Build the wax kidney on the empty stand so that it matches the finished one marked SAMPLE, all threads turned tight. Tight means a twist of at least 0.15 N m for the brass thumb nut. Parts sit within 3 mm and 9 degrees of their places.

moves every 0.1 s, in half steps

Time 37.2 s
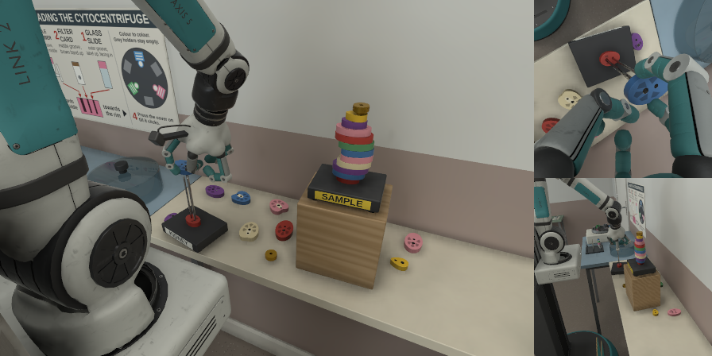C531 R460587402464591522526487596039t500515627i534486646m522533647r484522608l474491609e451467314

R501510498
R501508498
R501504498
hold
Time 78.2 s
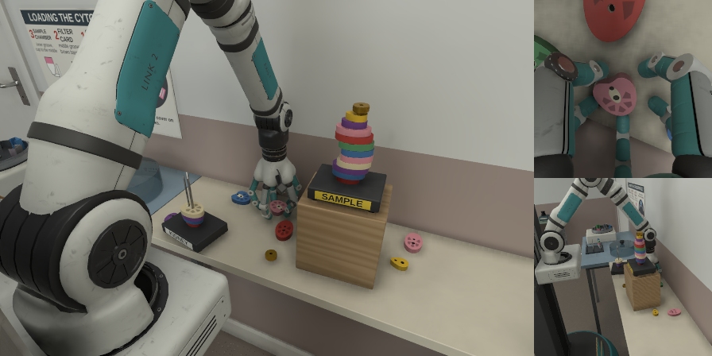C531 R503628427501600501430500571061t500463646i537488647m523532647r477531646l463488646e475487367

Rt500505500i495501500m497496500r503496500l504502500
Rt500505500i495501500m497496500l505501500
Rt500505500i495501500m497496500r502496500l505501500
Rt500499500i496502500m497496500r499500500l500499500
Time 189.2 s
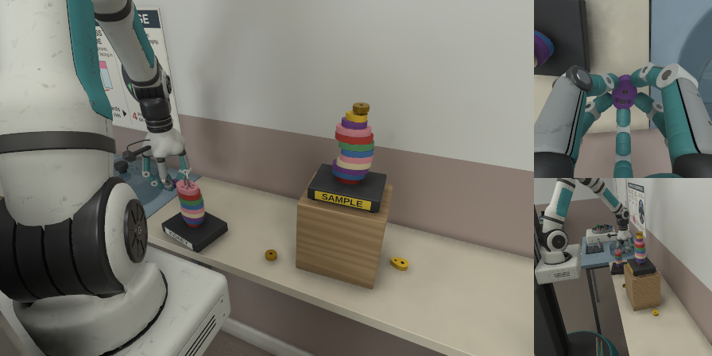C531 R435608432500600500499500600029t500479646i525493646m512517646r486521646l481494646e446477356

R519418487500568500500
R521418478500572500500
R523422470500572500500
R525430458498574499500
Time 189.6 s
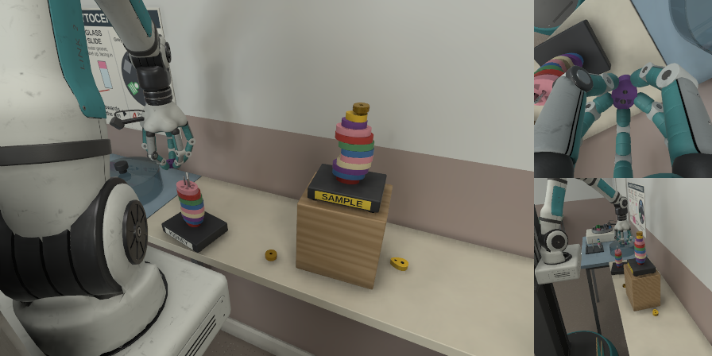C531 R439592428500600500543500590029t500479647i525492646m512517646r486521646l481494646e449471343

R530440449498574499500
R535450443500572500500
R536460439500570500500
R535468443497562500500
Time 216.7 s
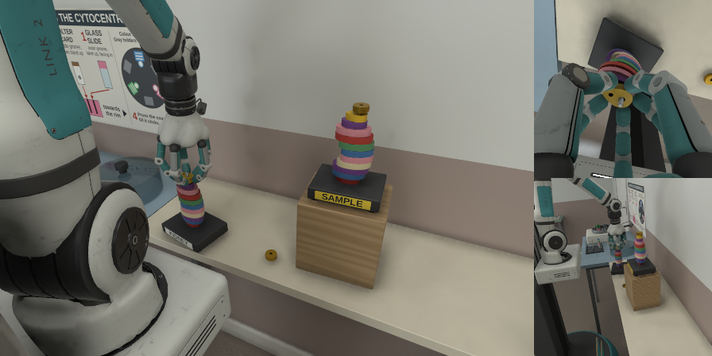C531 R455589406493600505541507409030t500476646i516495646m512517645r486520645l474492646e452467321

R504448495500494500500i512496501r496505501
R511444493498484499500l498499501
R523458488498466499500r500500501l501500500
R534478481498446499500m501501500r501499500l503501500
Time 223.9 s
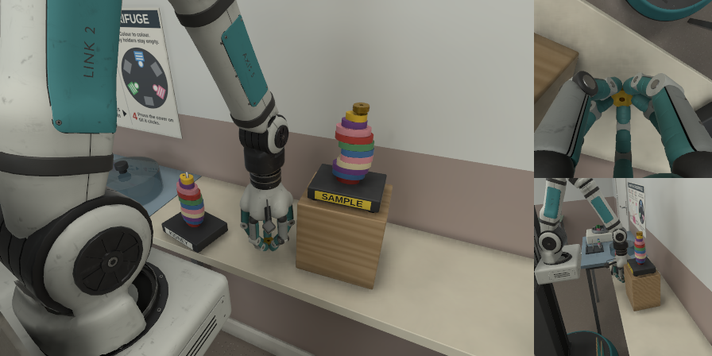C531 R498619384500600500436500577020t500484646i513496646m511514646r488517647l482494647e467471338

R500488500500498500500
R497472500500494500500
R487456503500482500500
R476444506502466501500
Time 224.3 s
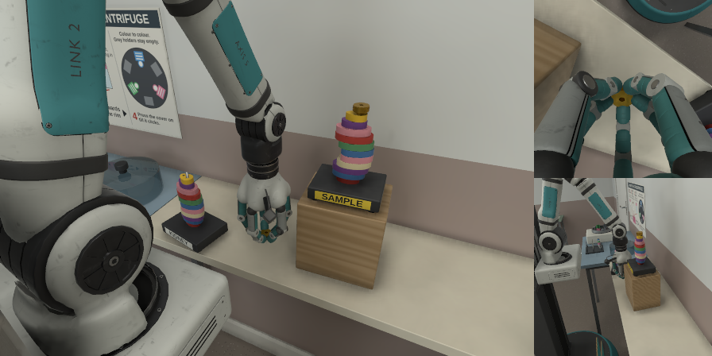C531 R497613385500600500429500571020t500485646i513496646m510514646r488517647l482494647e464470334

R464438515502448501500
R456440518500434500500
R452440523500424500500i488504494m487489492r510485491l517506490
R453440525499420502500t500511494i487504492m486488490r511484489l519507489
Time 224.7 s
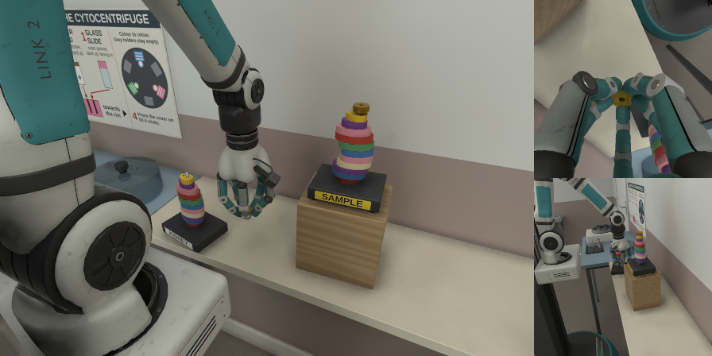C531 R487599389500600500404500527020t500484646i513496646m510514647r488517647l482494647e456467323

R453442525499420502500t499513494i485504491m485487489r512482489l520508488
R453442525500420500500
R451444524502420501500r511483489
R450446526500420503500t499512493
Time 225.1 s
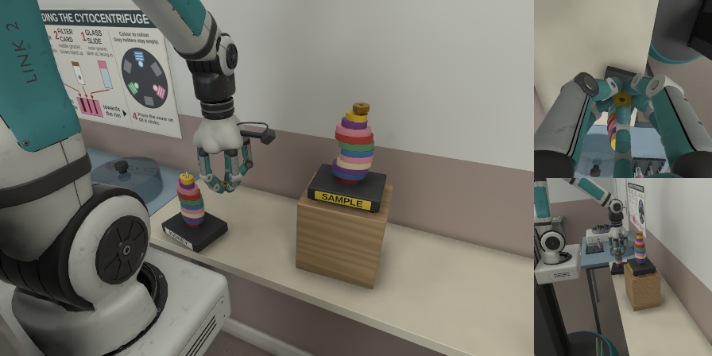C531 R476587395500600500405500467020t500485647i513496646m510514647r487517647l482494647e452467315

R448450527499420502500
R444452529500422500500
R442458529502424501500
R441466526500428503500
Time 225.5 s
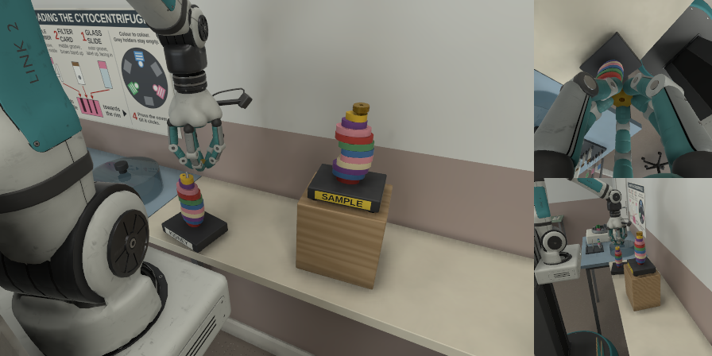C531 R464578402500600500439501421020t500485646i513496646m510514647r487517647l482494647e451467312

R449482523499440502500
R459500518500452500500
R473512511502468501500
R488520505502484501500t499511494i486503492r512483488
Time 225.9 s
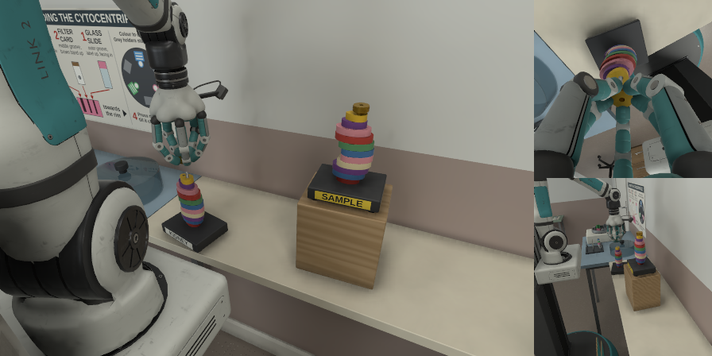C531 R456578405500600500467500406020t500485647i513496646m510514647r487517647l482494647e452467315

R497518500502494501500
hold
hold
hold
hold
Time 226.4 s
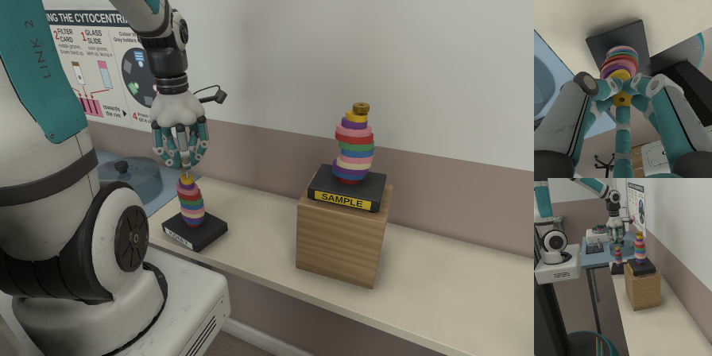C531 R455580405500600500468501405020t500485647i513496646m510514647r488517647l482494647e452467317

R503508500t499511494i487503493l520508488
R503516500
R504516498
R503512497
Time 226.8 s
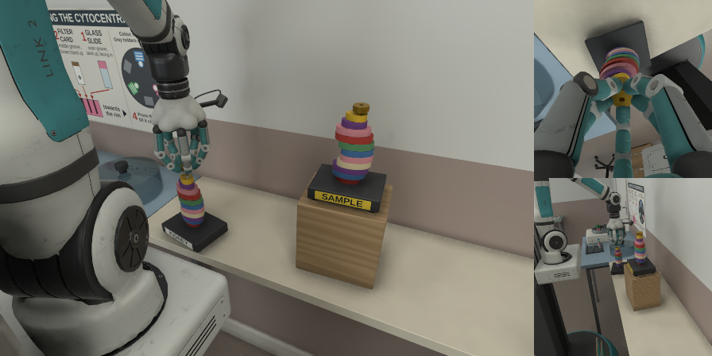C531 R456583406500600500468500405020t500485647i513496646m510514647r488517647l482494647e452467318

R501510498
R501510498
hold
hold
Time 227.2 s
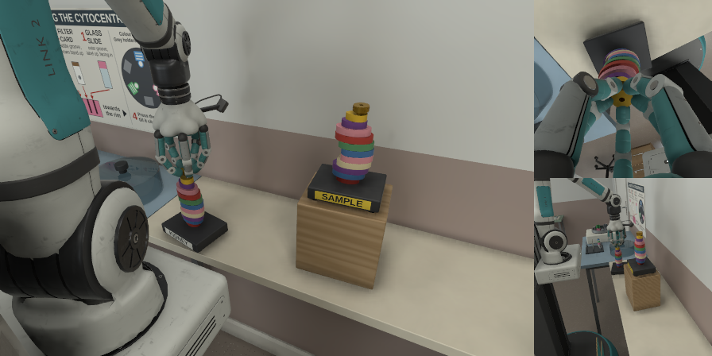C531 R456585406500600500468500405020t500485647i513496646m510514647r488517647l482494647e452467320

hold
Rt499511494m484487488r513483488l520509487
Rt499511494i488503493
Rt499511494
Rt499511494
Rt499511494
Rt499511494
Rt499511494r512482488
Rt499511494
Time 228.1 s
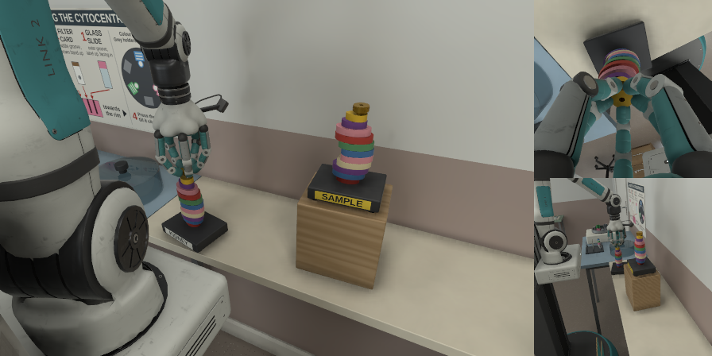C531 R456585406500600501468501405020t500485647i513496646m510514646r488517647l482495647e452467320

R503504497t498511494
R503508497500506500500t498511494i489503493
R503506497500544500500t498511494
R504502495500582500500t498511495
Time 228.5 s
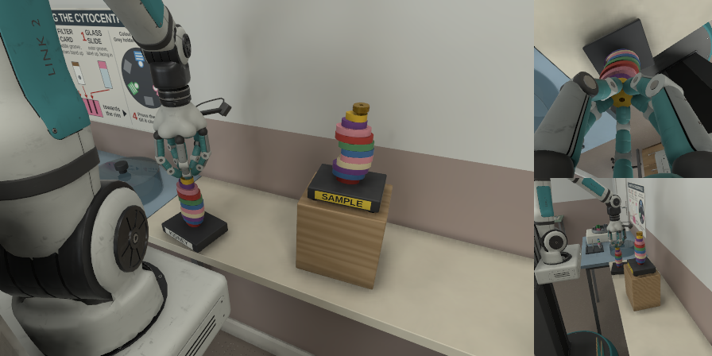C531 R456586405500600501448501414020t500485647i513496646m510514646r488517647l481495647e452467320

R502502494500602500500t498510495i489503494
R502502494499606502500t498510495
R501502496499606502500t498510494
R501502496498606499500t498510494
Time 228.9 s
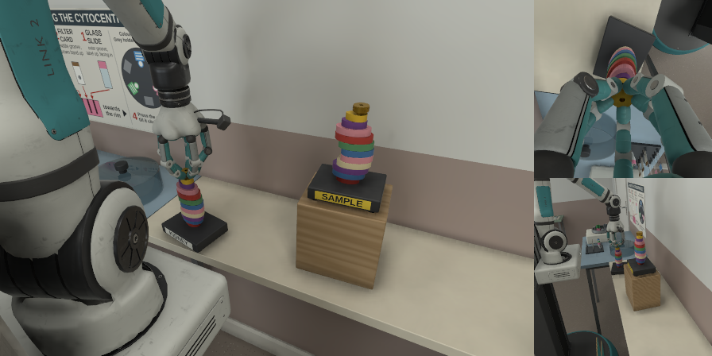C531 R455586405499600501406500466020t500485647i513496646m510514646r488518647l482495647e452467320

R501502496498606499500t498510495
R500502497500606500500t498510495m483488488l520508488
R500502497500606500500t498510495
R500502497500606500500t498510495i489503494
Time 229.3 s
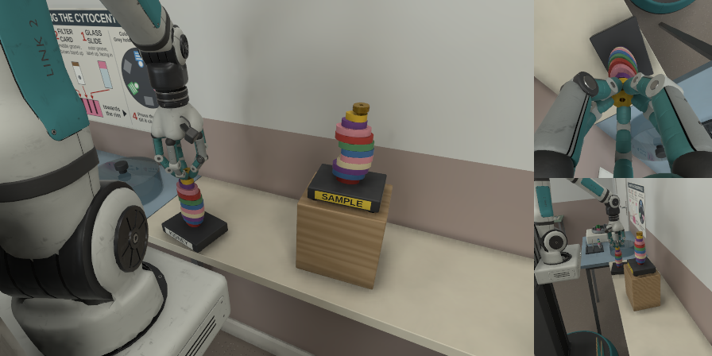C531 R455586404500600500414500550020t500485647i513496646m510514647r488518646l482495647e452467319

R500502500500606500500t498510495
R500502500499606502500t498510495
R502502501499606502500t498510495
R502502501500606500500t498510495
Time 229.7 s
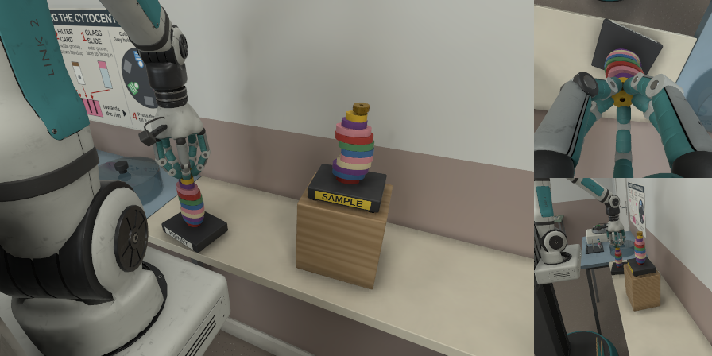C531 R454586404500600500474500597020t500485647i514496646m511514647r489517646l482495647e452467320

R502502501500606500500t498510495i489503494
R503502503500606500500t498510495l520508488
R503502503500606500500t498510494
R503502503500606500500t498511494
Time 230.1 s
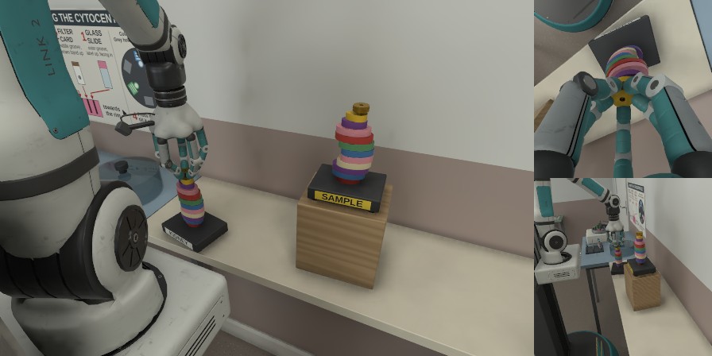C531 R454586405500600500550500587020t500484647i514496647m510514646r489517646l482494647e452467320

R505502504500606500500t498511494
R506502502500606500500t498511495
R506502502502606501500t498511495
R507502501502608501500t498511494r511482488
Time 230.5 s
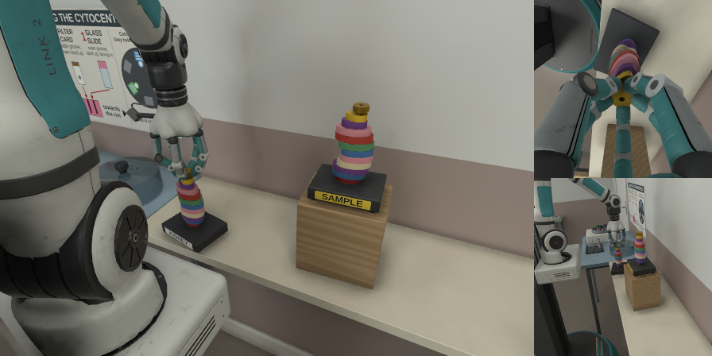C531 R454586406499600500596500526020t500484647i514495647m510514646r488517646l482494647e452467321

R507502501500608500500t498511494
R507502501498606499500t498511494
R507502501500606500500t498511494
R507502498501606498500t498511494
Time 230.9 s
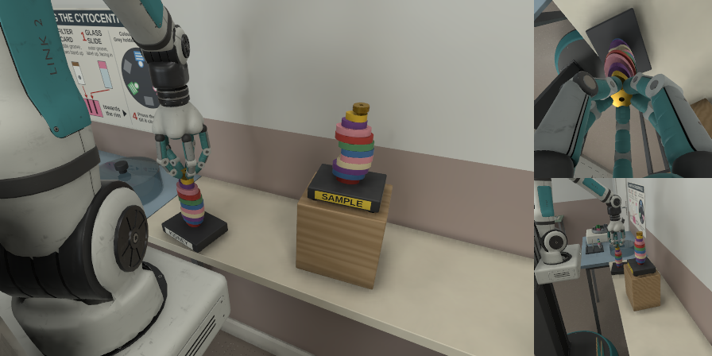C531 R454586406499600500587501450019t500484647i513496646m510513646r488516646l482494647e452467322

R507502498501606498500t498511494m484489489
R507502498500606500500t498511494
R507502498500606500500t498511494
R505502497500578500500t498511494l520510487
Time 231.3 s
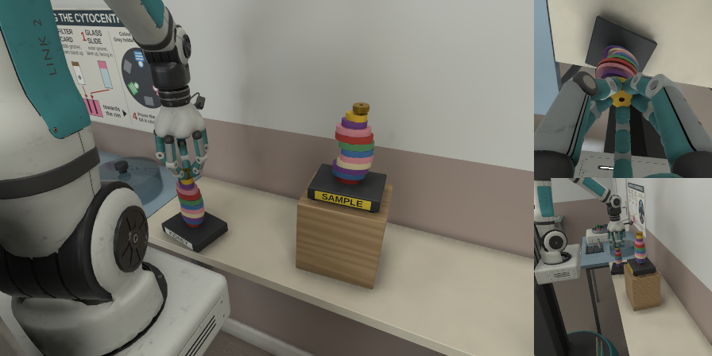C531 R455586406500600500529500404019t500484647i513496646m510514646r488517646l482494647e452467321

R505502497500536500500t498511494
R504502498t498511494r512483488
Rt498511494
Rt498510495i490503494m486488490r512483489l519509488
Rt499505498i495501498m492495496r506492496l510505495
Rt500499500i500500501m499500500r500499500l501500500
Ri501500500m500501500r499500500l499500500
Rm500501500
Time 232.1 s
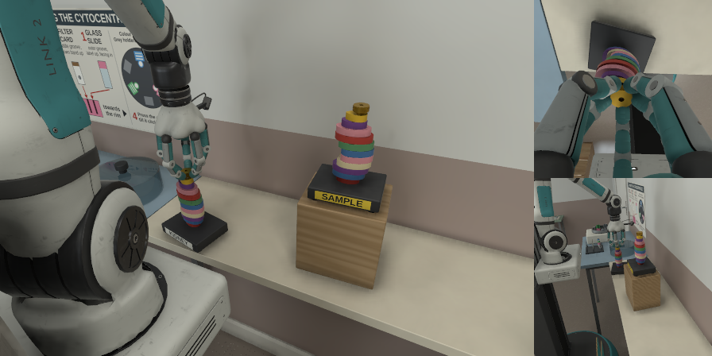C531 R455586406499600501520501402023t500483647i514496647m510515647r486518647l480493648e452467321

Rt500499499i501500499m500501499r500500499l500500499
Ri502499499m501501499r500501499l500500499
R501498496498472499500t500494500i506498500m503504500r498504499l496499499
R498494493500430500500t500492500i509497500m504505500r496506499l494498499
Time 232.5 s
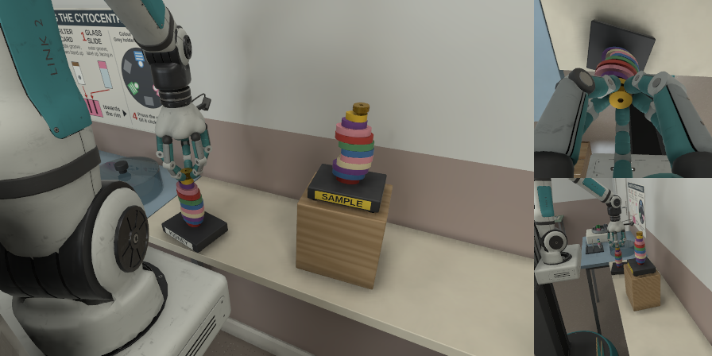C531 R455586406500600500528500404026t500481646i516495646m511516646r485519646l478492647e452467321

R497492495500404500500t500494500r497505500
R498494496500396500500i505498501r499502501l498500500
R501498498500394500500m501501501r501499501l501501500
R501498498500394500500r502498500l502501500
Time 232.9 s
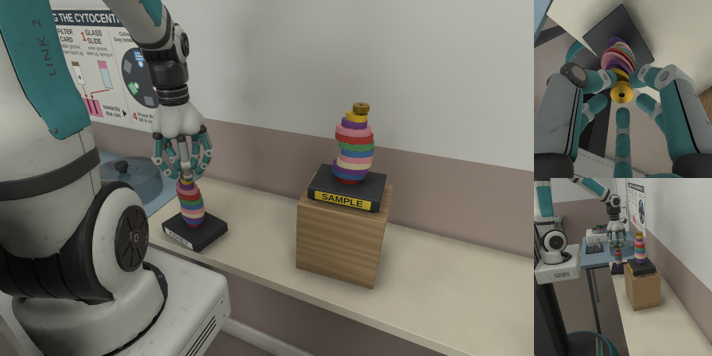C531 R455586405500600500586500449037t500475646i523492647m514520646r483523647l474492646e452467320

R501498498500394500500r502497500
R501498498502394501500
R501500498502396501500r501498500l501500500
R501500498500396500500
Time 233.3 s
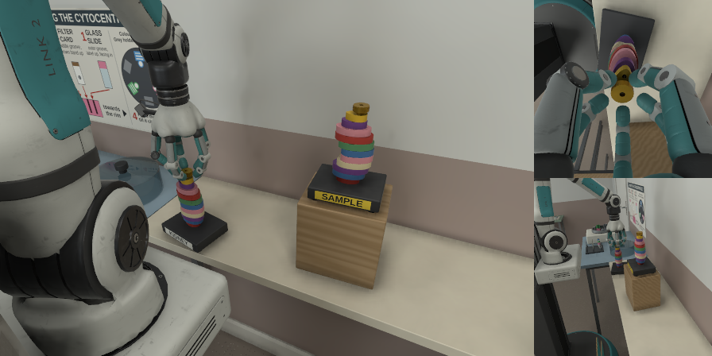C531 R455586405500600500597500525035t500475646i524492647m515520647r485521647l476492646e452467320

R501498498500394500500
R501498498500394500500
R503498497500394500500
R501500498500394500500
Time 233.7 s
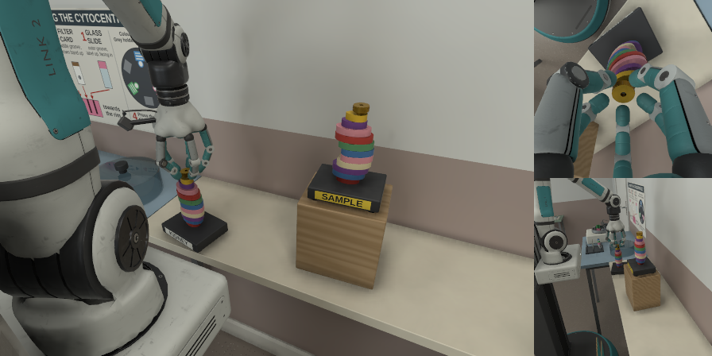C531 R455586405500600500551500586034t500475646i524492647m515520647r485520646l476492646e452467320

R501500498500394500500
R501498498500394500500
R501498498500394500500
R501498498500396500500
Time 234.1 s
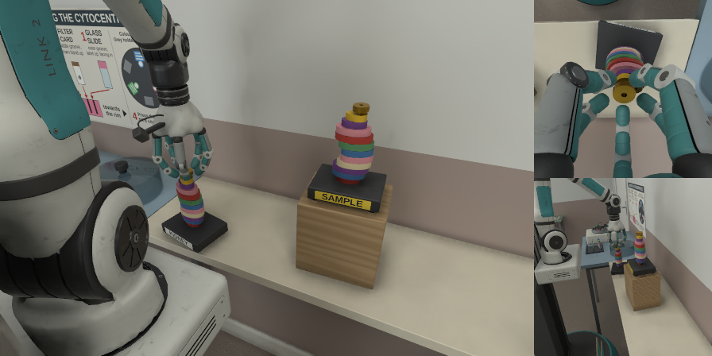C531 R455586405500600500474500597034t500475646i524492647m515520647r485520646l476492646e452467320

R501500498500396500500
R501500498500394500500
R501498498500394500500
R501498498500394500500
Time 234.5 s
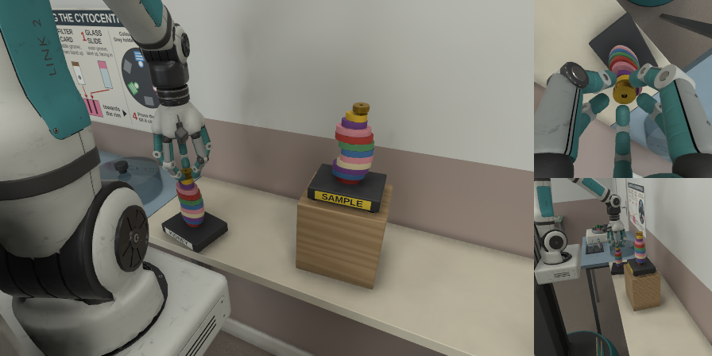C531 R455586405500600500413500550034t500475646i524492647m515520647r485520646l476492646e452467320

R501498498500394500500
R501500498500394500500
R503500497500394500500
R503498497502394501500
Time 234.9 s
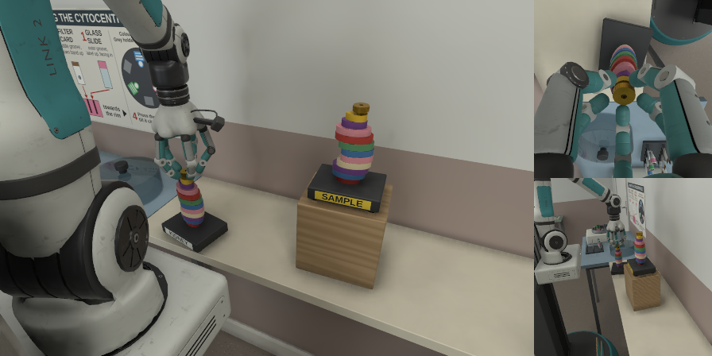C531 R455586405500600500404500473034t500475646i524492647m515520647r485520646l476492646e452467321

R501498498502396501500
R501498498500396500500
R501498498501394498500
R501500498500406500500
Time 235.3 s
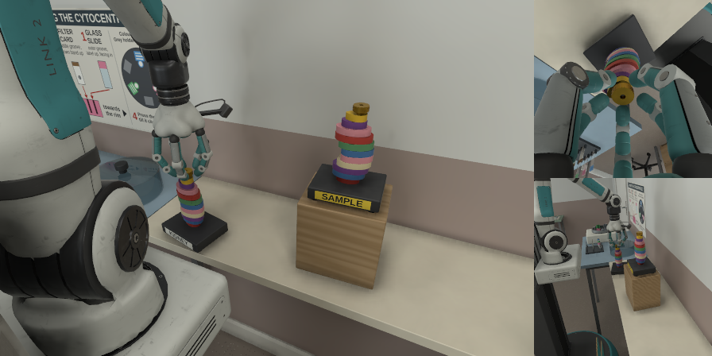C531 R455586405500600500451500413034t500475646i524492647m515520647r485520646l476492646e452467320

R500500497500446500500
R501498498
hold
hold
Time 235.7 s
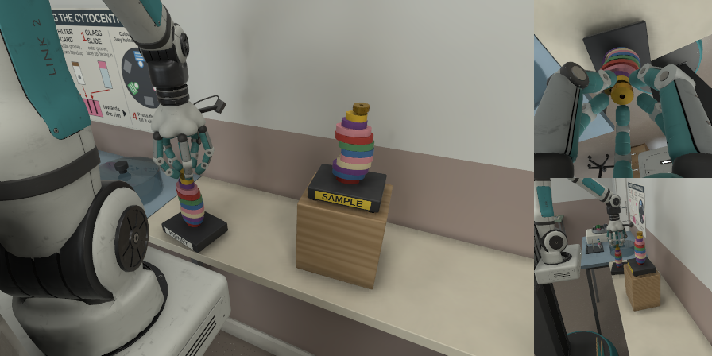C531 R455586405500600500473500404034t500475646i524492647m515520647r485520646l476492646e452467320

Rt500502500i497501500m498497500r501499500l502501500
Rt500504500i495502500m497495500r503496500l504501500
Rt500504500i495502499m497495499l504501500
Rt500505500i494502499m496495499r503496500l504501500
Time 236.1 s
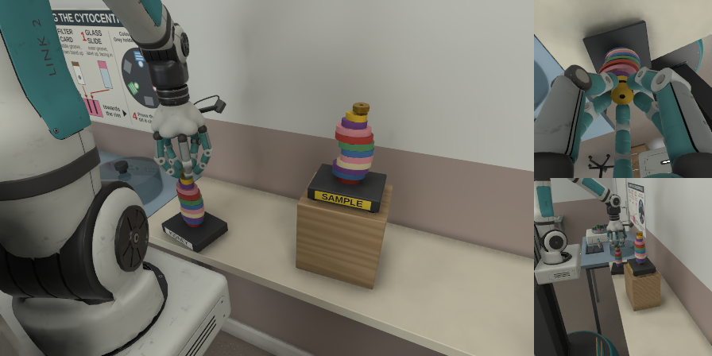C531 R455586405500600500472500404026t500479646i519494647m512516647r487517647l479493646e452467320

Rt500504500i495502500m496496500r503496500l504501500
Rt500504500i496501500m497496500r501500500l502501500
Rt500505501i501500500m500501500r500501500l499500500
Rt500501499i497501498m498497498r503497498l503501498
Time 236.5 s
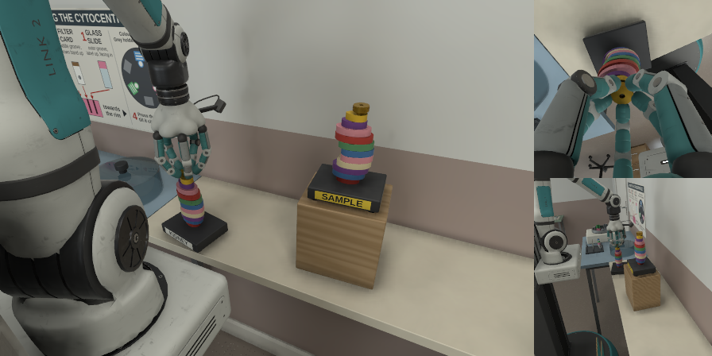C531 R455585405500600500472500404022t500483648i518494647m511515648r487517647l480493647e452467320

Rt500505496i490503494m493491494r508490494l511504494
Rt500510493i483505491m489485490r511484490l517506491
R501500498500512500500t500512493i481506489m488483488r512483489l519506490
R501500498502552501500
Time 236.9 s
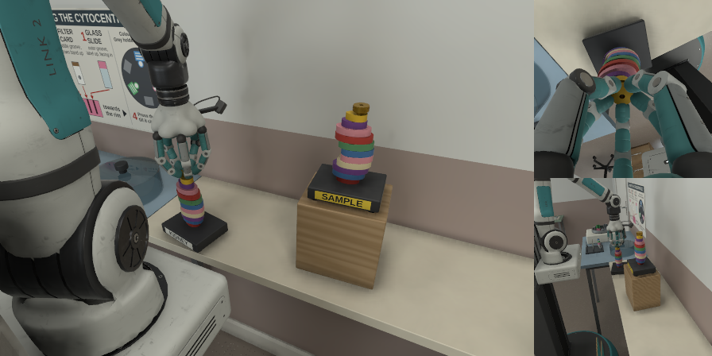C531 R455586405500600500464500407019t500483646i516494646m511513646r489515646l482494646e452467320

R501500498502588501500m488485489
R501500498500604500500i483507490m487485489r511485490l518505490
R501502498500606500500
R503502500500606500500
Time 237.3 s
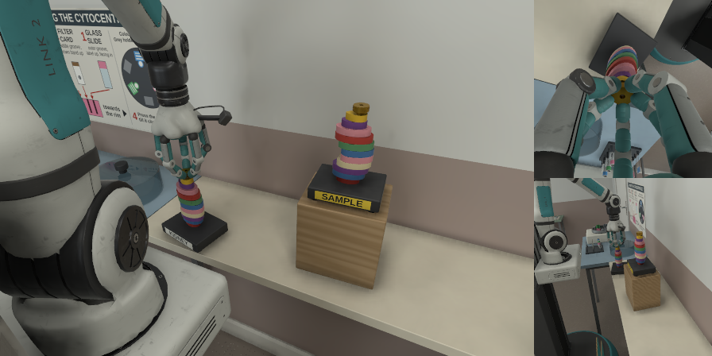C531 R455586405500600500410500457019t500483646i516495646m511513646r489515646l482495646e452467320

R503500500500606500500
R503500500500606500500
R503502500500606500500
R503502500500606500500i482506489m486486489l518504490
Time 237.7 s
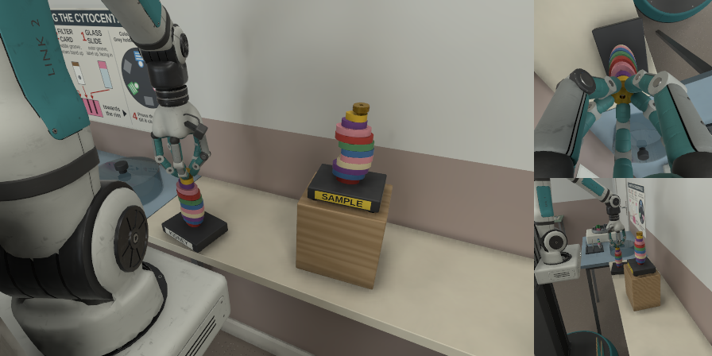C531 R454586405500600500406500534019t500483646i516495646m511513647r489515646l482495646e452467320

R503500500500606500500
R504502501500606500500
R504502501500606500500
R504500501500606500500
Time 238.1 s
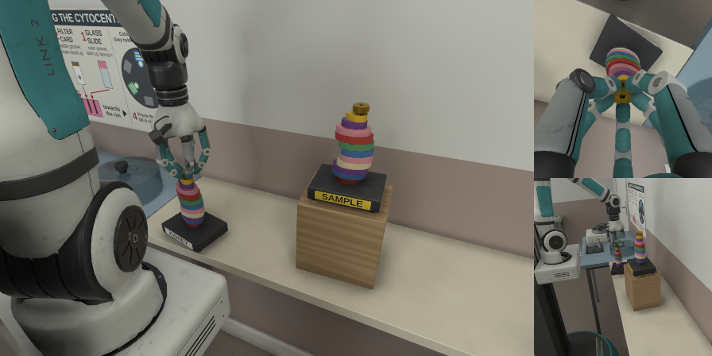C531 R454586405500600500458500591019t500483646i516495646m511513647r489515646l482494646e452467320

R504502501500606500500
R504502501500606500500
R506502500500606500500
R506502500500604500500
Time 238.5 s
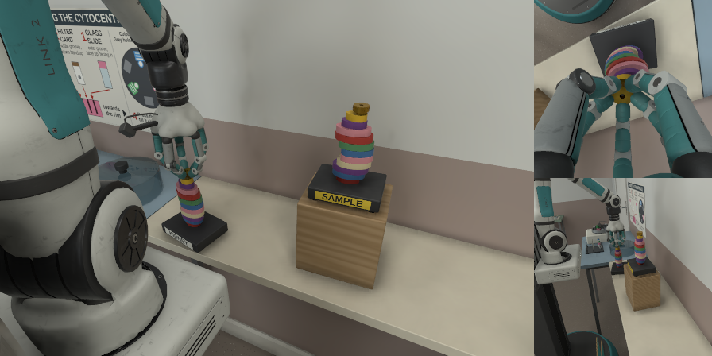C531 R454586405500600500535500594019t500483646i516495646m511513647r489515646l482494646e452467320

R506502500500604500500
R506502500500606500500
R504502498500606500500
R504502498500606500500
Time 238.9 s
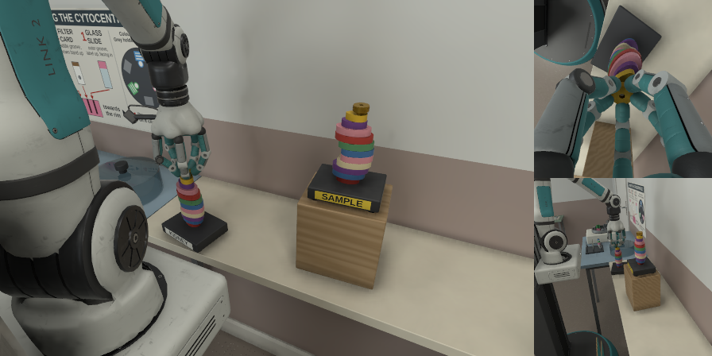C531 R454586405500600500591500542019t500483646i516494646m510513646r489514646l482494646e452467320

R505502497500606500500
R505502497500606500500
R504502498498606499500
R504502498498606499500m486487489r512487490l518504490
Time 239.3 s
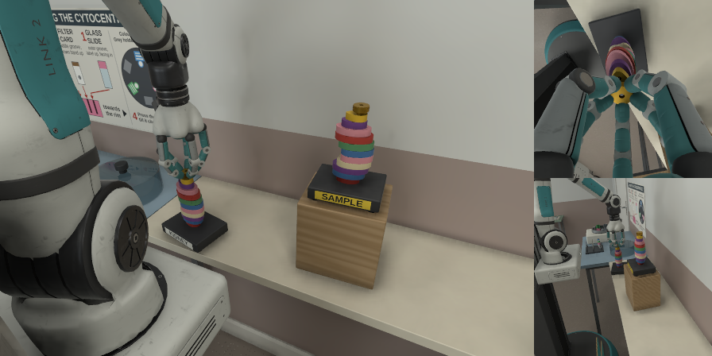C531 R455586405500600500594500465019t500482646i516494646m510513646r489514646l482494646e452467321

R503502497500606500500
R503502497500606500500
R503502497500606500500
R503502497500602500500
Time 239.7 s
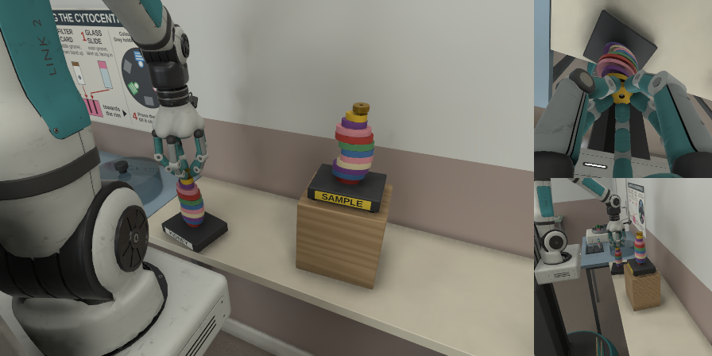C531 R455586405500600500550500413019t500483646i516495646m510513646r489514646l482493646e452467321

R503502497500570500500
R501502498500530500500
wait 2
Rt500510495i485506492m488488491r510488492l516503492
Rt500504498i493502497m495495497r505495497l507501497
Rt500499500i500499500m500501500r500501500l499500500
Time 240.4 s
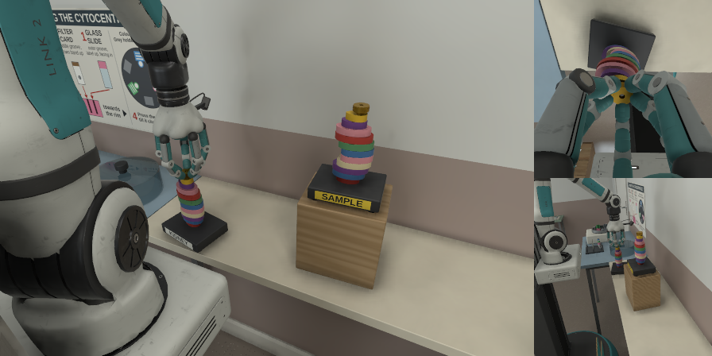C531 R455586405500600500520500402021t500482646i517494647m510514647r488516647l481493647e452467320

hold
Rt500499500i501500500m500500499r500500499
R503502497500492500500t500499500m500500499r500500499l500499500
R503500497500454500500t500498500i502500500m501501500r499501500l498499500
R501498498500416500500t500494500i506498499m504505500r497504500l495498500
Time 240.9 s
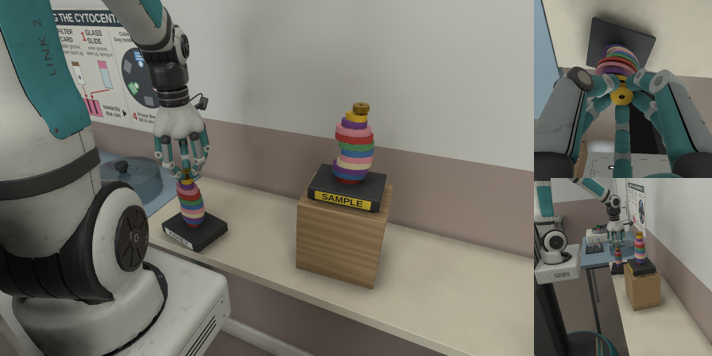C531 R455586405500600500533500406024t500480646i518494647m511515646r487517646l480492647e452467320

R501496498500398500500m504506500r498505500l495499500
R501496498500394500500i504499500m503504500r499503500l498500500
R501498498500394500500
R501500498500394500500
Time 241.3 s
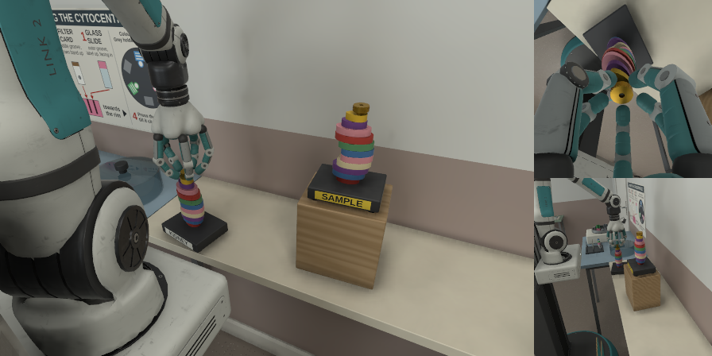C531 R455586405500600500590500456034t500475646i523492646m515520646r485520646l476492647e452467320

R501500498500394500500
R501498498500394500500
R501498498500394500500
R503498497499394502500
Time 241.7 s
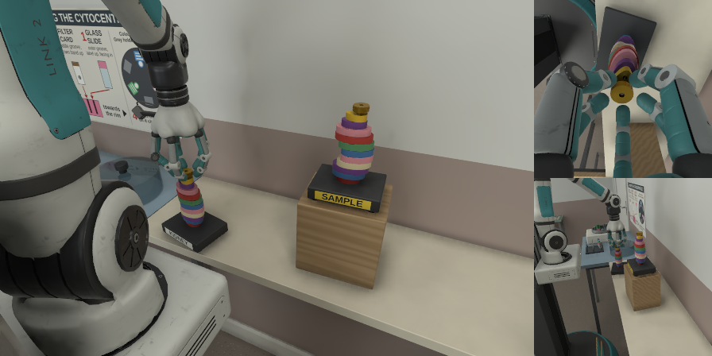C531 R455586405500600500597499523034t500475646i524492646m515520646r485520646l476492647e452467320

R503500497499396502500
R501500498500396500500
R501498498500394500500
R501498498500394500500
